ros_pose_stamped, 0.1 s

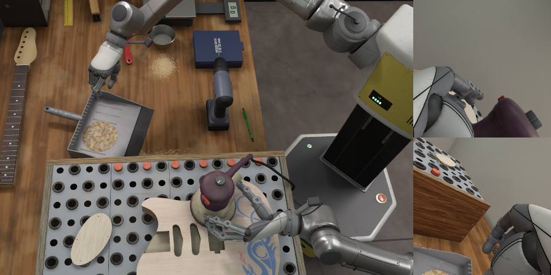R 616 -700 193, 30 6 -95, 93 20 31, 20, tips 16 26 122, 17 76 123, 7 47 80, -11 44 71. L 698 -173 335, 4 -100 -1, -100 -4 0, 104, tips 9 10 133, 25 -111 135, 7 -112 135, -11 -113 132. Camera 1065 -9 1342, -41 -27 -87, -65 76 7
right_pose: {position: {x: 0.6165, y: -0.6998, z: 0.1927}, orientation: {x: 0.622, y: 0.767, z: 0.121, w: 0.099}}
right_gripper: {position: 0.0195}
right_thumb: {thumb_x: 0.0156, thumb_y: 0.0258, thumb_z: 0.1218}
right_index: {index_x: 0.0172, index_y: 0.0759, index_z: 0.1232}
right_middle: {middle_x: 0.0069, middle_y: 0.0471, middle_z: 0.0802}
right_ring: {ring_x: -0.0110, ring_y: 0.0436, ring_z: 0.0711}
left_pose: {position: {x: 0.6978, y: -0.1726, z: 0.3354}, orientation: {x: 0.512, y: -0.492, z: 0.507, w: 0.489}}
left_gripper: {position: 0.1037}
left_thumb: {thumb_x: 0.0088, thumb_y: 0.0098, thumb_z: 0.1327}
left_index: {index_x: 0.0247, index_y: -0.1106, index_z: 0.1354}
left_middle: {middle_x: 0.0069, middle_y: -0.1122, middle_z: 0.1354}
left_ring: {ring_x: -0.0112, ring_y: -0.1131, ring_z: 0.1315}

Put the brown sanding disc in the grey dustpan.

right_pose: {position: {x: 0.6165, y: -0.6997, z: 0.1926}, orientation: {x: 0.622, y: 0.767, z: 0.121, w: 0.099}}
right_gripper: {position: 0.0196}
right_thumb: {thumb_x: 0.0159, thumb_y: 0.0257, thumb_z: 0.1219}
right_index: {index_x: 0.0168, index_y: 0.0759, index_z: 0.1231}
right_middle: {middle_x: 0.0069, middle_y: 0.0472, middle_z: 0.0803}
right_ring: {ring_x: -0.0108, ring_y: 0.0433, ring_z: 0.0708}
left_pose: {position: {x: 0.6963, y: -0.1329, z: 0.3384}, orientation: {x: 0.511, y: -0.493, z: 0.506, w: 0.490}}
left_gripper: {position: 0.1032}
left_thumb: {thumb_x: 0.0092, thumb_y: 0.0099, thumb_z: 0.1328}
left_index: {index_x: 0.0247, index_y: -0.1123, index_z: 0.1347}
left_middle: {middle_x: 0.0069, middle_y: -0.1118, middle_z: 0.1353}
left_ring: {ring_x: -0.0112, ring_y: -0.1126, ring_z: 0.1315}
